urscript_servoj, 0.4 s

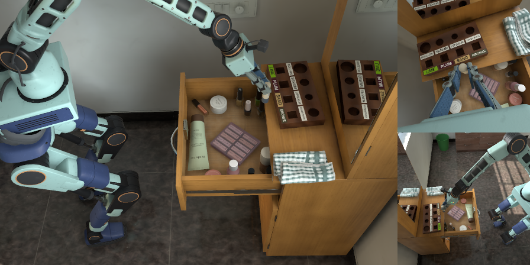R joints 29 40 18 99 132 -17 44, 661 -179 854, 49 -17 -86, -31 -95 1, 20. Torso joints 291. Base. Camera 281 -912 1817, 12 55 -83, 95 -30 -6
servoj([0.5010, 0.6927, 0.3208, 1.7265, 2.3000, -0.2897, 0.7615])
rq_move(219)
set_torso([0.291])
set_base([0.000, 0.000, 0.0000])

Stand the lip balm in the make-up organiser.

servoj([0.5231, 0.9271, 0.4572, 1.2827, 2.4084, -0.5271, 0.5251])
rq_move(233)
